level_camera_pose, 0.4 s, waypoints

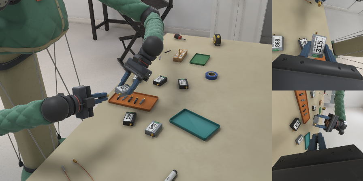R -152 588 913, 66 26 70, -5 -92 39, 8. L -75 626 1028, -58 74 -34, -68 -21 70, 44. Camera 767, -3 53 85, 100 5 0
R462647478566526570495408539008 L481656507442574466432479570044

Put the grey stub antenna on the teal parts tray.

R462647478566526571550415484000 L470672512462586466427495568034
